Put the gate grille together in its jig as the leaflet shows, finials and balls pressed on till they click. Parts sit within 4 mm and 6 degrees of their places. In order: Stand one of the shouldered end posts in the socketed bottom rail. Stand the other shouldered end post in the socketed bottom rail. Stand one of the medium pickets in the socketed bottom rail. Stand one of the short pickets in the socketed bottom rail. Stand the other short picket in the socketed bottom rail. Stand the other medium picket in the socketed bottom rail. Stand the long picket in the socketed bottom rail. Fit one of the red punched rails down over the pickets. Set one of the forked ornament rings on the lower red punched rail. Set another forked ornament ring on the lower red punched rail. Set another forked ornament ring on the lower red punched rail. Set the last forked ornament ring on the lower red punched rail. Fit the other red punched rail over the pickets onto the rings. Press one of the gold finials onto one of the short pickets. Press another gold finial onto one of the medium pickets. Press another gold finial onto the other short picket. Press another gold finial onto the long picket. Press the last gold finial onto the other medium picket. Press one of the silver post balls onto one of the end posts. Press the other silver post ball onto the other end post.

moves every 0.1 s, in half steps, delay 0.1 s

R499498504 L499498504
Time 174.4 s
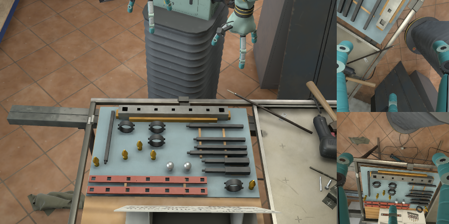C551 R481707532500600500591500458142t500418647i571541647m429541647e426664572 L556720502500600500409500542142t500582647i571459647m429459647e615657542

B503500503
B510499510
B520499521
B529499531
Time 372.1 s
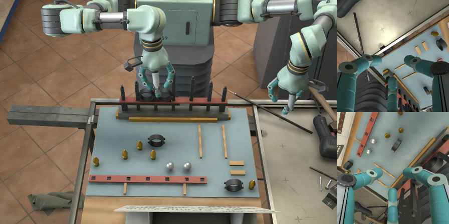C551 R488732460508598481498519598043t500471646i525515646m475515646e415679485 L589728447500600500492500400046t500531647i527484647m474484646e624678508

R491638466520504508500
R491640469520504508500
R492638471520504508500
R494622475517504508500
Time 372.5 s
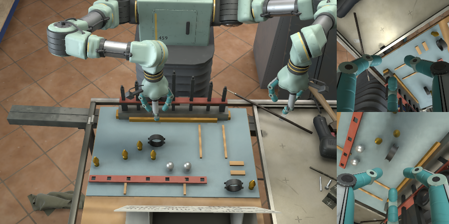C551 R487754455503600493499507600043t500471646i525515647m475515647e418693478 L589728447500600500492500400046t500531647i527484647m474484646e624678508

R495598479514504505500
R495562487
R497530497504502501500
hold
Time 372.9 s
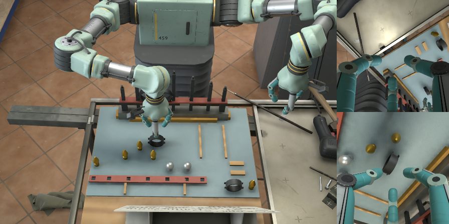C551 R487767452500600500501500600043t500471646i525515647m475515647e420701475 L589728447500600500492500400046t500531647i527484647m474484646e624678508

hold
R497498503
hold
R497504503
R496516502
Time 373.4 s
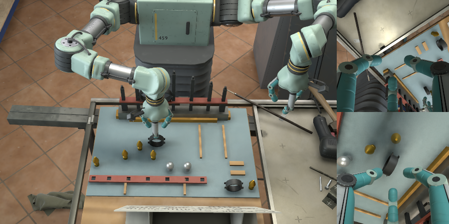C551 R487768452500600500501500600043t500471646i525515647m475515647e420701475 L589728447500600500492500400046t500531647i527484647m474484646e624678508

R496528502
R496540502
R497544503
R497544503500498500500
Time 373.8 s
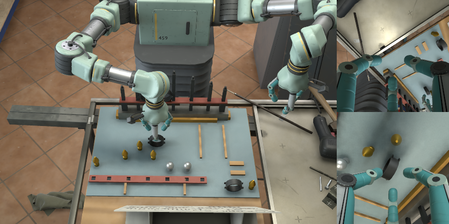C551 R486774452500600500501500600043t500471646i525515647m475515647e420705474 L589728447500600500492500400046t500531647i527484647m474484646e624678508

R497538503
R497532503
R499522504
hold
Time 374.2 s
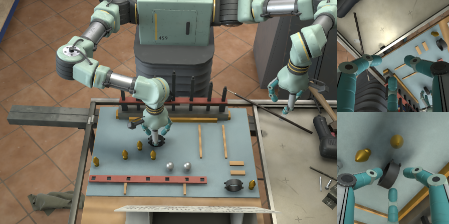C551 R486780452500600500500500600043t500471646i525515647m475515647e420709474 L589728447500600500492500400046t500531647i527484647m474484646e624678508

hold
hold
Rt500504500i496497500m504497500
R497498500
Rt500504500i496497500m504497500
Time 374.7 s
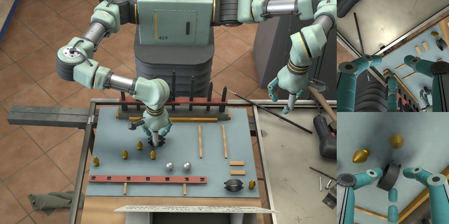C551 R486780452500600500500500600039t500472646i524514647m476514647e420709474 L589728447500600500492500400046t500531647i527484647m474484646e624678508

Rt500504500i496498500m505497500
Rt500504500i496498500m505498500
Rt500504500i495498500m505498500
Rt500504500i495498500m505497500
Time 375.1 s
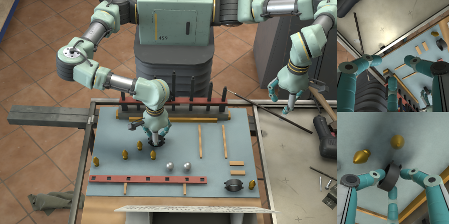C551 R486780452500600500500500600028t500477646i519511647m481511647e420709474 L589728447500600500492500400046t500531647i527484647m474484646e624678508

Rt500504500i496498500m505497500
Rt500504500i496497500m505497500
Rt500504500i496497500m505497500
Rt500504500i496497500m505497500
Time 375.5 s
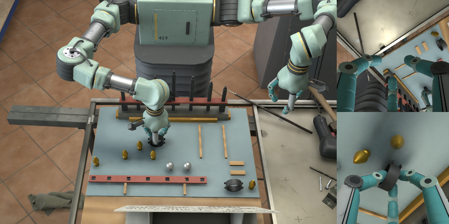C551 R486780452500600500500500600018t500482646i515508647m487508647e420709474 L589728447500600500492500400046t500531647i527484647m474484646e624678508

Rt500505500i495497500m505497500
Rt500499500i495497500m505497500
Rt500499500i495497500m505497500
Ri495496499m505496499
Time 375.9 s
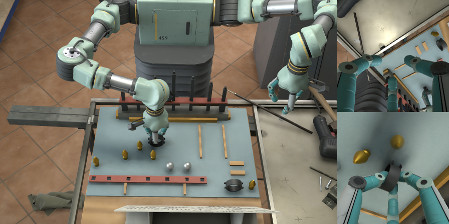C551 R486780452500600500500500600009t500484647i510506647m492505648e420709474 L589728447500600500492500400046t500531647i527484647m474484646e624678508

Ri494496499
Rt500504498i496497497m505497497
Rt500505498i496498497
Rt500506498i495497496m506497496
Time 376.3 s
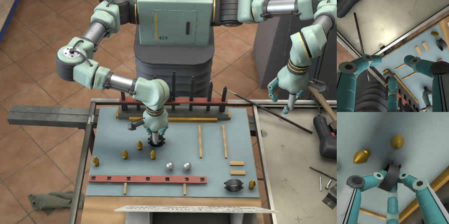C551 R486780452500600500500500600005t500483646i507504647m494503647e420709474 L589728447500600500492500400046t500531647i527484647m474484646e624678508

Rt500504499i495498497
Ri495498498
hold
hold
